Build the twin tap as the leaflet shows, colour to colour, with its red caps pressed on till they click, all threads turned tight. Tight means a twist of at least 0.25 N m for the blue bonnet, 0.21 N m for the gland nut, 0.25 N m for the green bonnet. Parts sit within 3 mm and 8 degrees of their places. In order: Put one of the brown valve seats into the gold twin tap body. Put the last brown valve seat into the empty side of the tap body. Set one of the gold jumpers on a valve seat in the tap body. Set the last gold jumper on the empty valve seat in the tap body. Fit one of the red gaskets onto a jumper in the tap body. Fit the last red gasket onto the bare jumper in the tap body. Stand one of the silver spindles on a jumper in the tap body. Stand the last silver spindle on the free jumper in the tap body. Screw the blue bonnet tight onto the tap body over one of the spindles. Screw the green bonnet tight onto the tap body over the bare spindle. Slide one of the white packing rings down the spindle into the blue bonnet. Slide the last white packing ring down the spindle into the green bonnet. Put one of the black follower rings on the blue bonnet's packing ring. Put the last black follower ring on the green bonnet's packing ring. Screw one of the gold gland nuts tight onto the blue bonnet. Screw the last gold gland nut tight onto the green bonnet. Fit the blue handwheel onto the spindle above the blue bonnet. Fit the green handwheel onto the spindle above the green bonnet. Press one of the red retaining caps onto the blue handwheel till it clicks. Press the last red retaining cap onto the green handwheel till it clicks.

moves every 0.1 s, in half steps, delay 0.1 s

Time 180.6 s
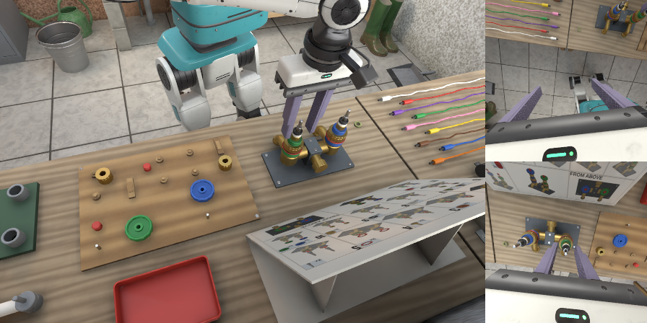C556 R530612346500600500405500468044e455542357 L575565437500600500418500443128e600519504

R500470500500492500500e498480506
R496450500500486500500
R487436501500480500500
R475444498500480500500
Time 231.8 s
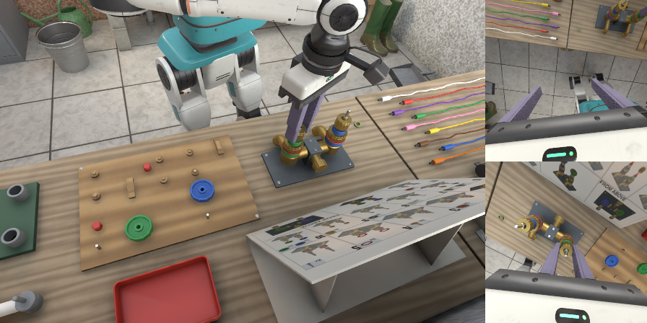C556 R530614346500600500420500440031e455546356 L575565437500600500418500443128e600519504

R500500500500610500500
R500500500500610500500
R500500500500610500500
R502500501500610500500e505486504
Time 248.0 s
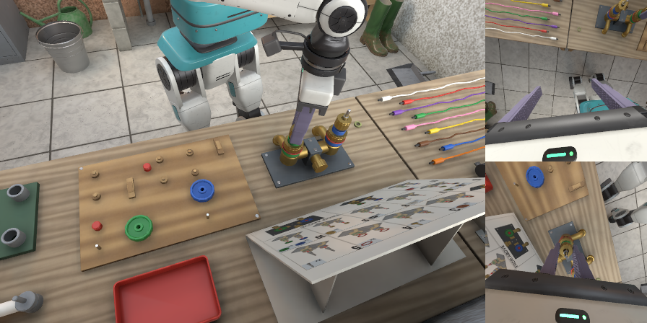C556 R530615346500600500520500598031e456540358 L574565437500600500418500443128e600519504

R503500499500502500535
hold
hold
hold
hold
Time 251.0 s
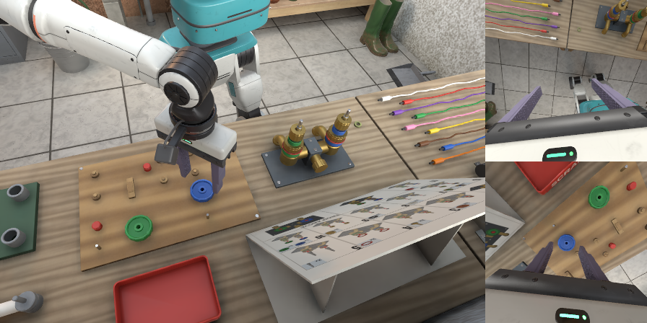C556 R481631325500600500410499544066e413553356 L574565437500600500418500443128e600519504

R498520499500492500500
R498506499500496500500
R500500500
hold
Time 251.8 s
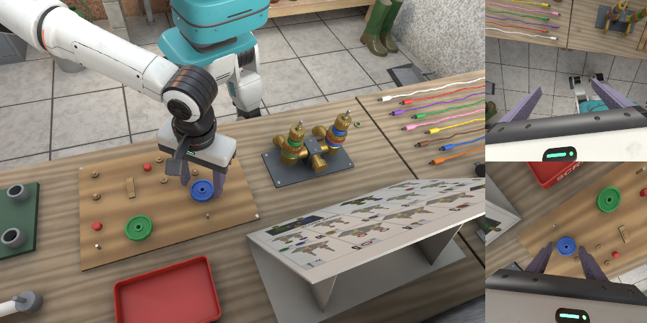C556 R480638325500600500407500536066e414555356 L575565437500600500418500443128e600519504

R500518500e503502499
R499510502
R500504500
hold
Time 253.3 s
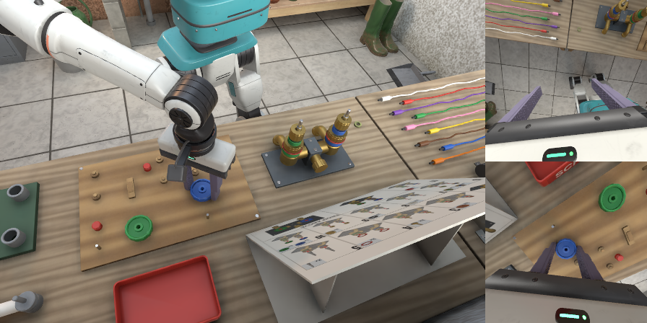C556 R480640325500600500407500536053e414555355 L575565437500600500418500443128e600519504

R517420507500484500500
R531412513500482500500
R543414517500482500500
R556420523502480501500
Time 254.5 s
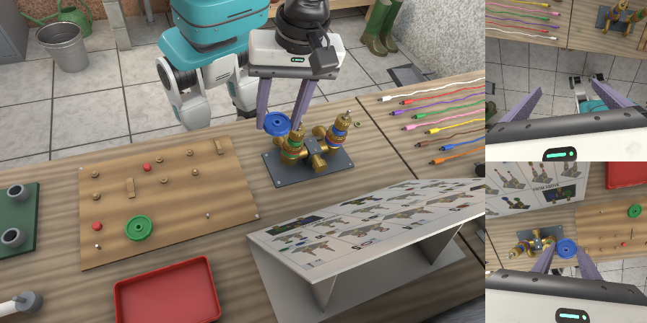C556 R519599340499600500400499496053e446538356 L575565437500600500418500443128e600519504

R600478541500480500500
R601484539498480499500
R597492537499480497500
R581504533501482498500
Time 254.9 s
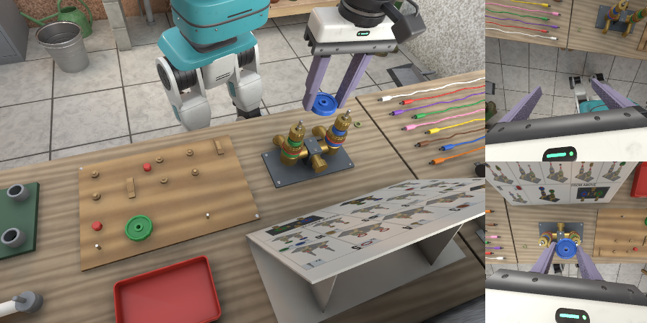C556 R541594349499600500402499480053e468537363 L575565437500600500418500443128e600519504

R564514524499486497500
R542522515499490497500
R520524508500494500500
R506516500500496500500
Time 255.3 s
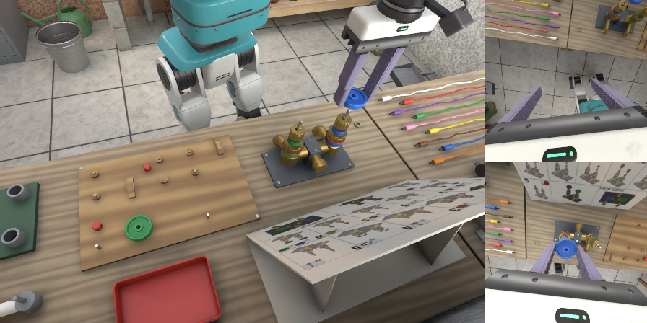C556 R555597355500600500405500470053e482540371 L575565437500600500418500443128e600519504

hold
hold
hold
R500510500
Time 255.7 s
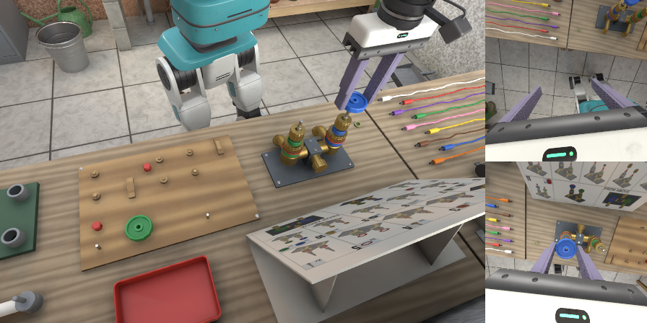C556 R556599355500600500405500468053e483541371 L574565437500600500418500443128e600519504

R500520500e494500498
R500522500e493502497
R500516500
R500516500
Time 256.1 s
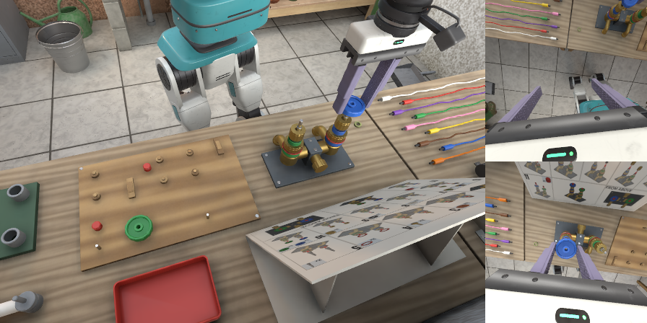C556 R556602355500600500405500468053e483541371 L575565437500600500418500443128e600519504

R500518500
R500518500
R500518500
R500514500
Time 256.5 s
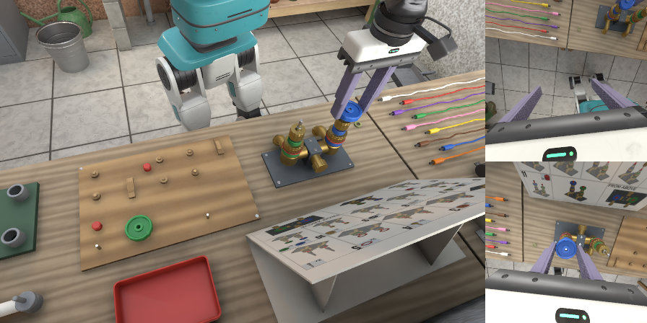C556 R556606355500600500405500468053e482543370 L575565437500600500418500443128e600519504

R500508500
R500504500
hold
hold
R500502500500500500513
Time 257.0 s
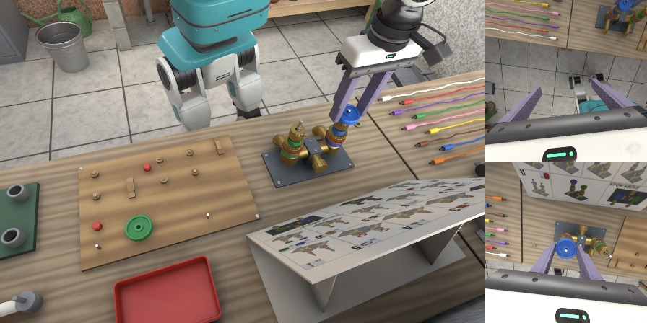C556 R556608355500600500405500468053e482544369 L574565437500600500418500443128e600519504

hold
hold
hold
hold
hold
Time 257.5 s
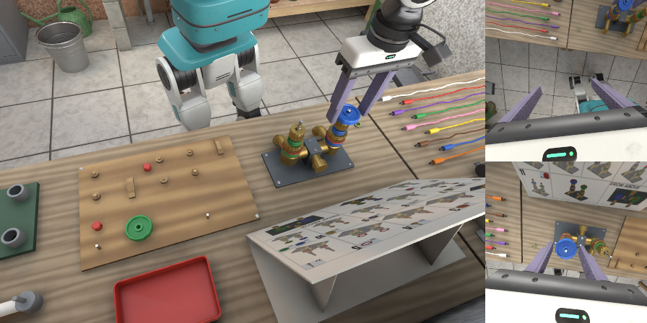C556 R556608355500600500405500468066e482544369 L575565437500600500418500443128e600519504

R498488499
R496470498
R491452496
R480444490
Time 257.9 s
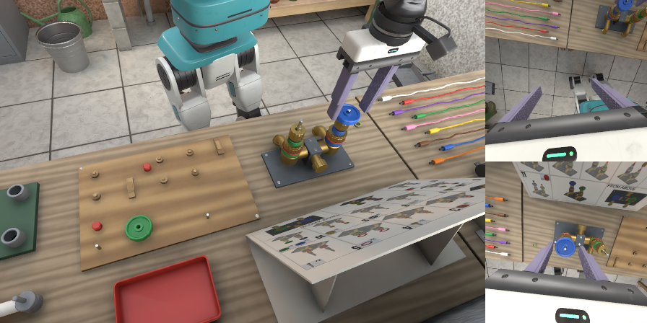C556 R555604355500600500405500468066e482543370 L575565437500600500418500443128e600519504

R464446481
R450458475
R437472470
R424486463
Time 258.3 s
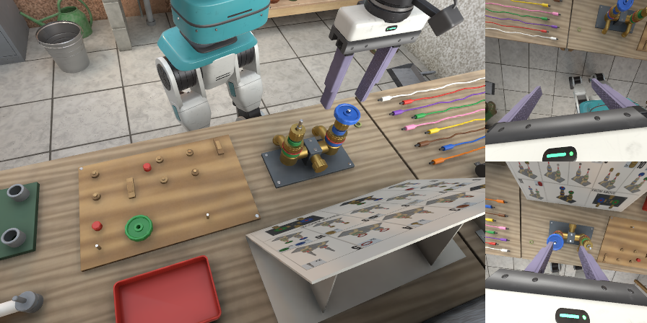C556 R547594351500600500405500468066e475537367 L575565437500600500418500443128e600519504

R412498456
R405508453
R403516452
R405524453e411508479
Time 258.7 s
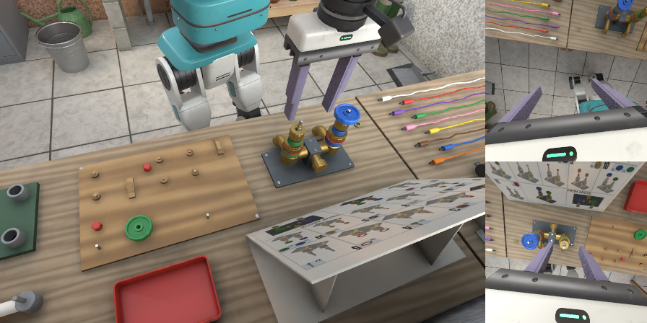C556 R527594341500600500405500468066e457536359 L574565437500600500418500443128e600519504

R405528453
R407530453
R407532453
R407534453
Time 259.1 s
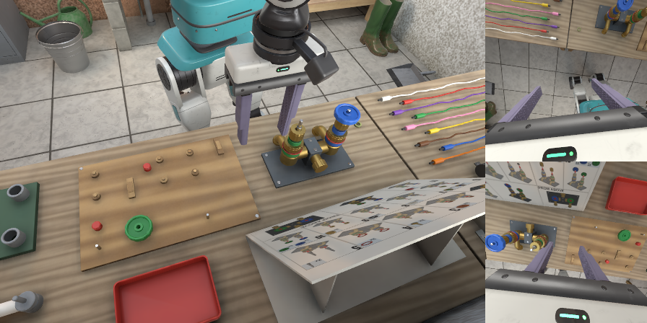C556 R507600331500600500405500468066e438540355 L574565437500600500418500443128e600519504

R407536453
R407538453
R409538452e436520509
R410540455e442516511
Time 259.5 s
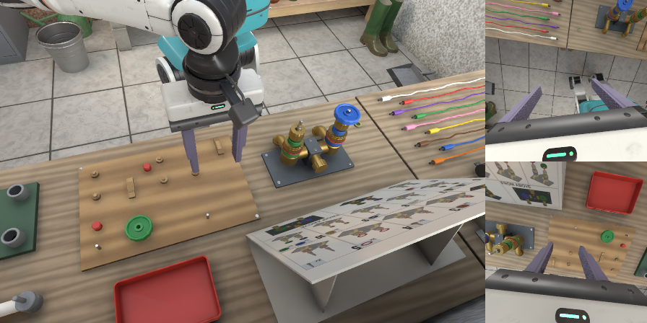C556 R486608321500600500405500468066e422545355 L574565437500600500418500443128e600519504

R410542455
R410546455
R412552456
R418556458
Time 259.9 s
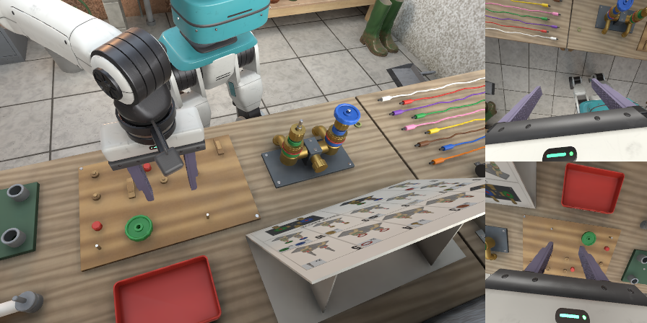C556 R467617311500600500405500468066e410550358 L575565437500600500418500443128e600519504

R426560464
R441564470
R461558480
R479544489
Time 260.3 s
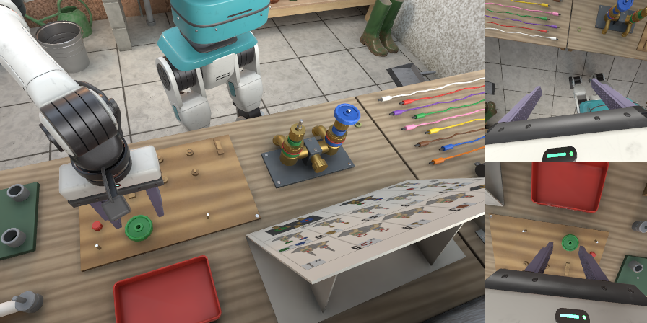C556 R452631304500600501405500468066e403556360 L574565437500600500418500443128e600519504

R491526496
R498512499
hold
hold
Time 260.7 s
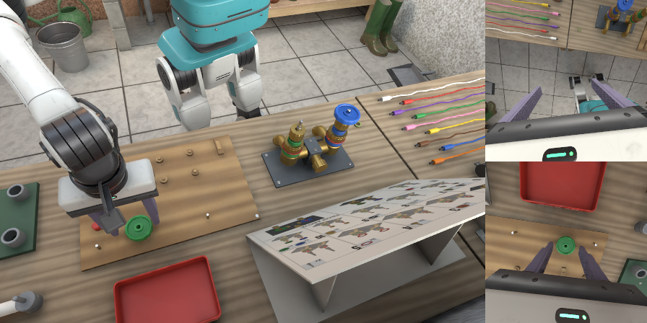C556 R450636303500600500405500468066e403558360 L575565437500600500418500443128e600519504

hold
R502512501
R502526501
R500528500
R500520500
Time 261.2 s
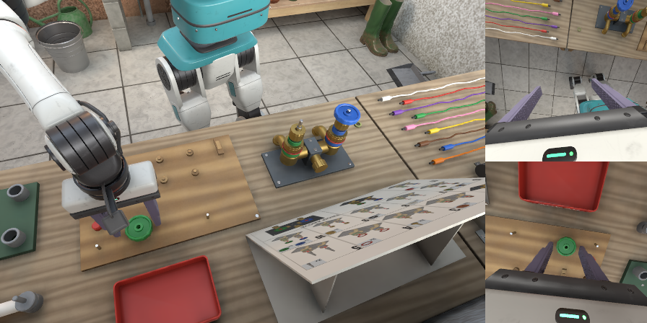C556 R451639303500600500405500468066e403559360 L575565437500600500418500443128e600519504

R500510500
hold
hold
R500500500500500500460
R500500500500500500460
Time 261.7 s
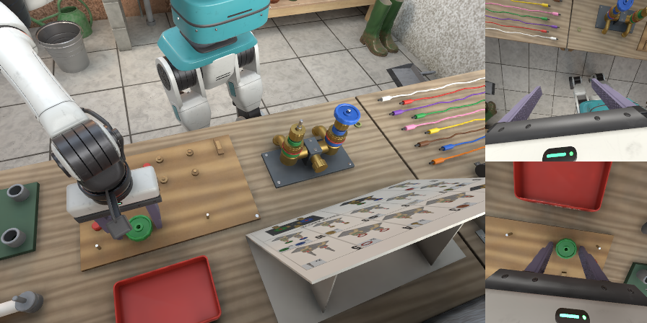C556 R450641303500600500405500468066e403560359 L575565437500600500418500443128e600519504

R500500500500500500460
R500500500500500500460
R500498500500500500490
R500482500500500500490
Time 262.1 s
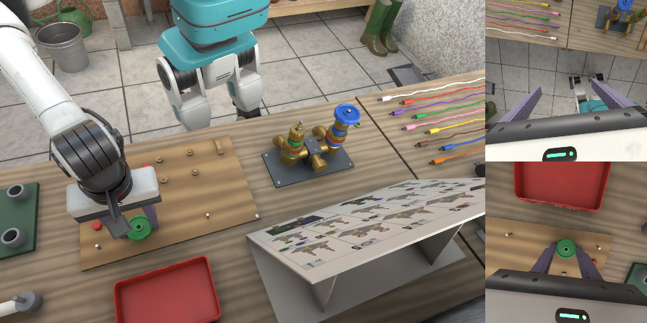C556 R450641303500600500405500468053e403560359 L575565437500600500418500443128e600519504

R504464502500500500490e496480505
R516454509
R534454518
R556454532
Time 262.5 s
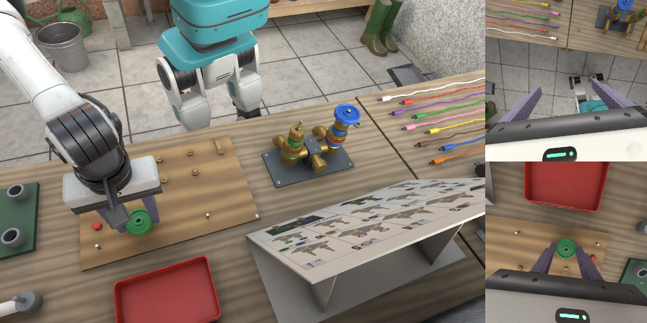C556 R453634304500600500405500468053e403557360 L574565437500600500418500443128e600519504

R576452542
R586454548
R590458550
R590458550
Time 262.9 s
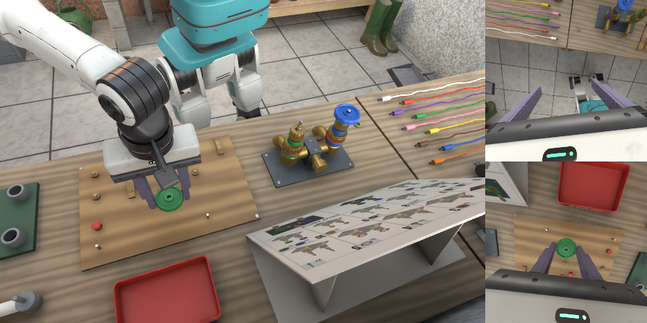C556 R469624313499600500405499468053e408553358 L575565437500600500418500443128e600519504

R590456550
R589458551e556470490
R591458552
R590458550
